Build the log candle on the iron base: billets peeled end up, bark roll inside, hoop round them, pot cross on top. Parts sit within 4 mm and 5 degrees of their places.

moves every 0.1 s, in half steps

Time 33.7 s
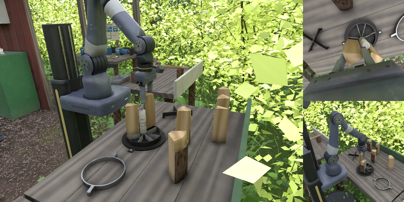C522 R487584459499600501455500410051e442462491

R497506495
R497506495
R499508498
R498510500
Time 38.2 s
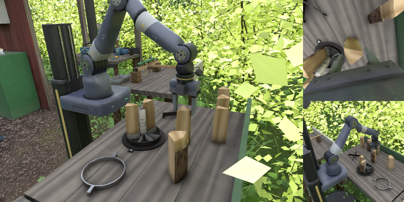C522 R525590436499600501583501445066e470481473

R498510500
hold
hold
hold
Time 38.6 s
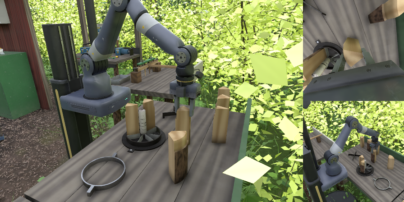C522 R525591436499600501583502445051e470481472

R498490500
R494478501499496498500
R481450502499484498500
R464424504500470500500
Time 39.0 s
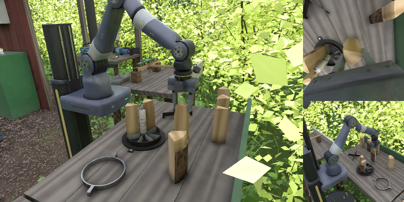C522 R522584436500600500588500452051e467478474

R441404505500454500500
R423394505500440500500
R412388506500432502500
R408388507500430502500
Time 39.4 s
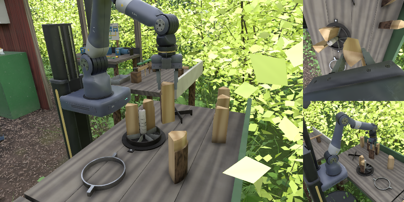C522 R506561438500600500600500496051e450466483

R407394509501430502500
R410406508501432502500
R410434508500432500500
R410462506500434500500
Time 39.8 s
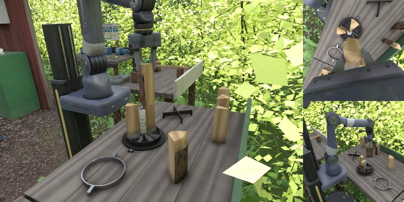C522 R486544439500600501589499546051e432460495

R419490506500442502500
R431508504500452502500
R452514503500468502500
R475512502500484500500
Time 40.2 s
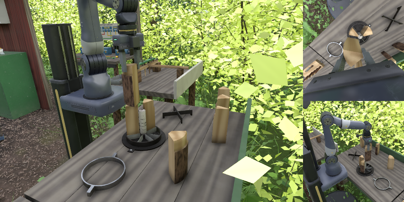C522 R474546440500600501571500571051e425458501

R492506500
hold
hold
hold
R500504502500500502500
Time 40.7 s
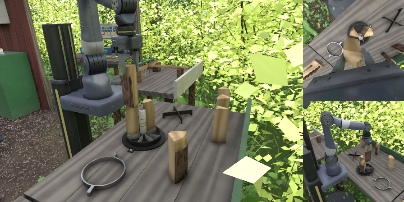C522 R473547440500600501570500571051e424458501

R499514504
R500534502
R500554500
R500572500
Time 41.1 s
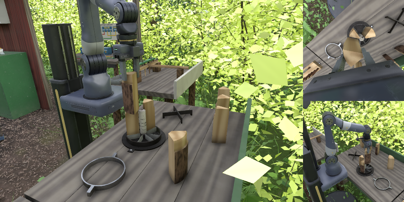C522 R473556441499600501570500571051e426459499

R500586502
R500592502
R500590502
R500576500
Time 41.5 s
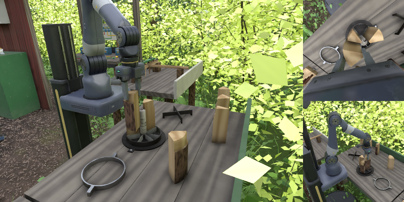C522 R473576441499600501570500571051e433461490

R500562500
R500538500
R498520501
hold
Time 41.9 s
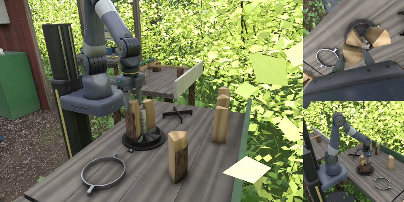C522 R473583441499600501570500571051e438463484

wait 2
R500498500
hold
R501502502
R503504503498500500500
R501506502
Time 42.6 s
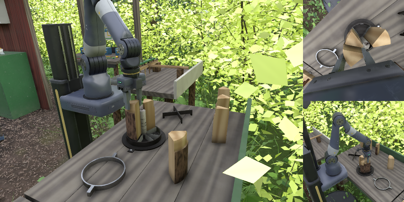C522 R474584441499600500570501571051e439463484

R500508500
R500510500
R500510500
R498510501
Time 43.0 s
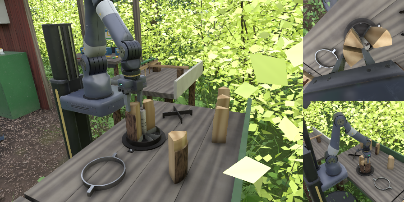C522 R474586441499600500570501571051e440463483

R498510501
R500510500
R500510500
R500510500
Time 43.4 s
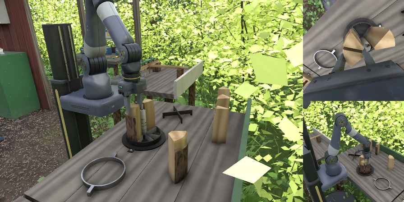C522 R474589441499600500570501571051e441464481

R498508500
R498504500
hold
hold
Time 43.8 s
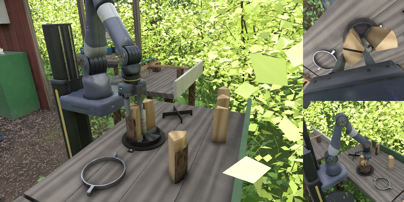C522 R474590441499600500570501571051e442465480

R500500500500500500510
hold
hold
hold
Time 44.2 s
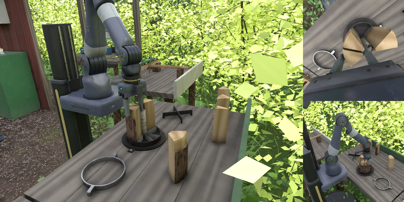C522 R474590441499600500570501571061e442465480

R500496502
R500484500
R501470496500502498500
R510448484500512498500
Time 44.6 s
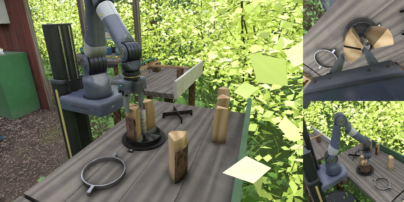C522 R474586441500600500571500570061e440464482

R524434467500526500500
R545450439500550500500
R561478414502570500505
R571496400502580500500
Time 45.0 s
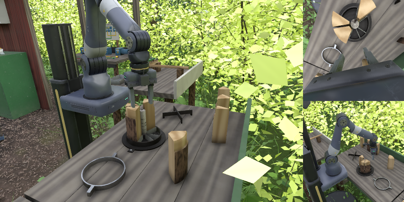C522 R485577426499600501593501535061e443465479

R576500395500582498500
R576502395499582498500
R574506394500582500500
R572512396500582500500
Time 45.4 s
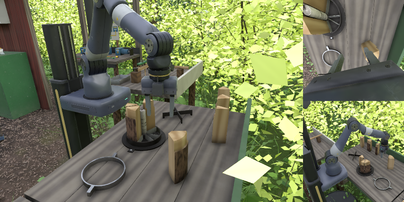C522 R502578403499600502597502475066e455478462

R568518403499578498500
R553520424499560498500
R534520451498538500500
R516514477498520500500
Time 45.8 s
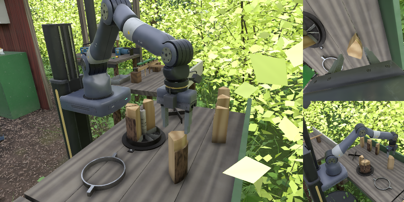C522 R512582388499600502579502439066e464493450

R505506495
R500500500
hold
hold
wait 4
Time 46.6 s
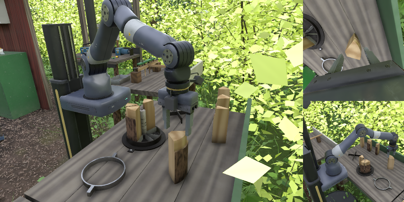C522 R513583388500600501579501438066e465494449

R497496503
hold
hold
hold
R498506501
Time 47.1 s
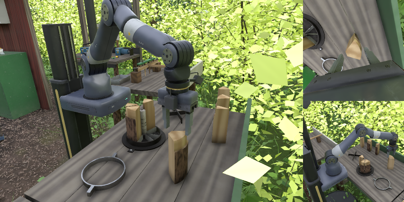C522 R513582388500600501579501438066e464494449

R496516501
R496530501500502500500
R496536501
R498530501
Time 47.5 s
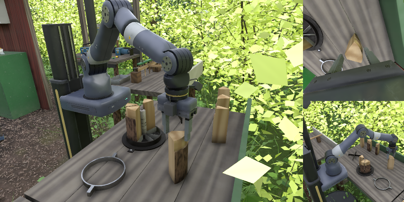C522 R512588388499600501578501438066e465496448

R498520501500500500474
R500510502
hold
hold
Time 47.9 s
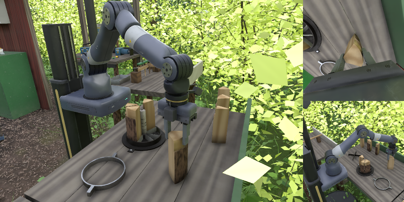C522 R512591388499600501578501438052e466497448

hold
hold
R498496501500498500500
R494488507500492500500
R490474516500482498500
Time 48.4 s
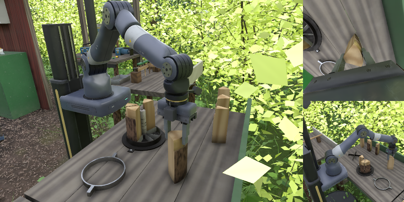C522 R512591388499600501580501440052e465496448

R481444537500462498500
R473416555500442500500
R468398568500430500500
R465394572500424500500
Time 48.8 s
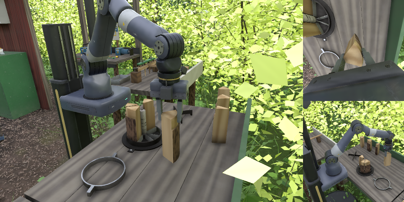C522 R507575399500600501597500476052e459482458

R463394571500422500500
R463394571500422500500
R463398571500422500500
R462406573500420500500
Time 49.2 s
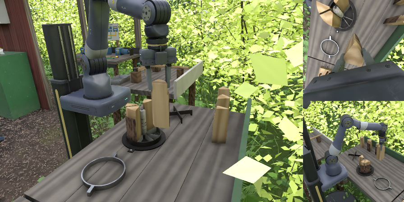C522 R499553415500600501594500534052e447468475

R461432571500420500500
R461460571500420500500
R462482573502420500500
R462492573502420500500
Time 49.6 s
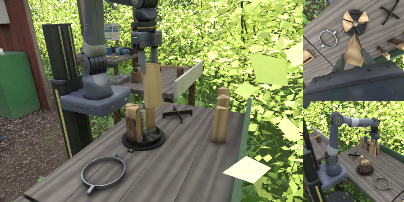C522 R490543431500600501558499582052e436461489

R463498569500420500500
R463498571500418500500
R463498571500418500500
R463498571500418500500
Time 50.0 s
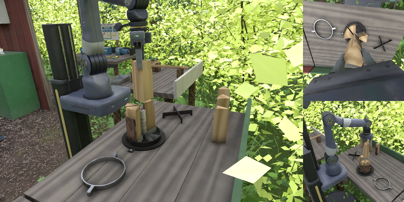C522 R482543446500600501500499600052e426458501

R464498566500422500500
R467500560500428500500
R478512542502448500500
R489520522502472500500
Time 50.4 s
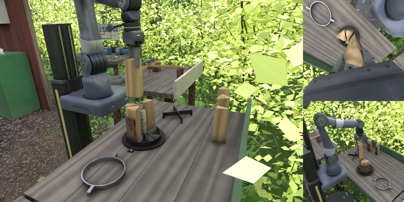C522 R475545459500600501451499587052e416458510

R496514507500488500500
hold
hold
hold
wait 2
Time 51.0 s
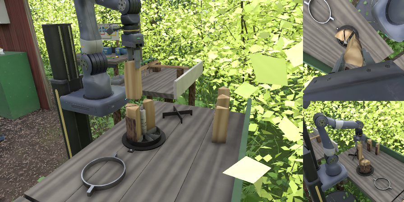C522 R475547460500600501446499584052e416458510

R500500498
hold
R500500498
hold
hold
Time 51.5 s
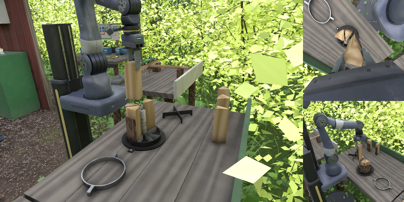C522 R475547460500600501446499584052e416458510

R499504496
R497512493
R497532493
R499552498
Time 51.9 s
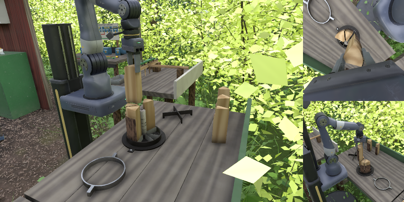C522 R475552458500600501447499584052e418458509

R500572500
R500584500
R500590500
R500588502
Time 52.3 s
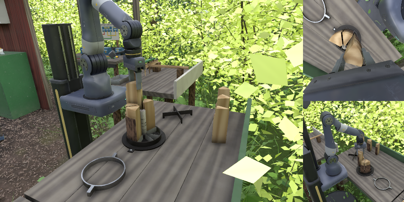C522 R475571458500600501447499585052e426458502

R500576502
R498562500
R498538500
R500516500
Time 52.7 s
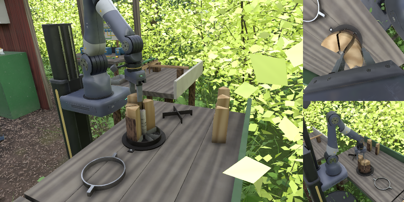C522 R475583458500600501447499585052e434460494

R500504502
hold
hold
hold
R499500498498502500500
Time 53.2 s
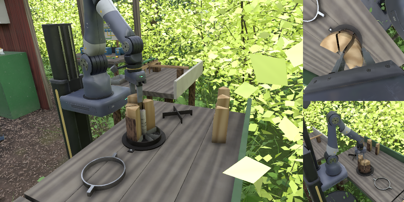C522 R475583459499600501447499585052e435460494

R501504496
R500508498
R500510498
R498510500
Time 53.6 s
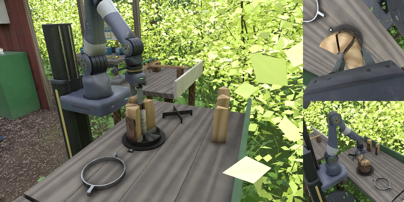C522 R476585458500600500447500585052e436461492

R498508500
R498508500
R500510500
R500510500
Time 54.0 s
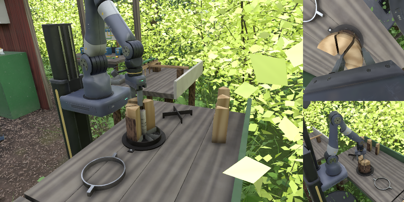C522 R475588458500600500447500585052e438461491

R500508500
R498508500
R498510500
R500508500
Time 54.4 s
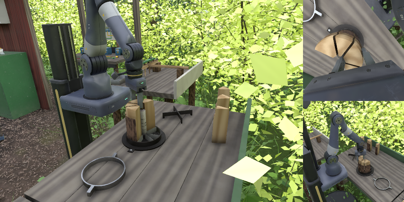C522 R475590458500600500447500585052e440462489

hold
hold
R500502500500500500510
hold
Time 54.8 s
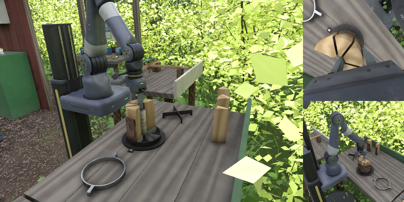C522 R475590458499600500447500585056e440462489

hold
hold
R498496500
R498484500
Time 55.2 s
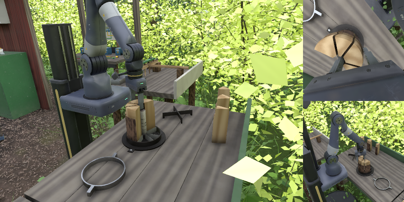C522 R475590458499600500447499585062e440462489

R502468500
R513446505500504500500
R532434512500510500500
R564450523500522500500
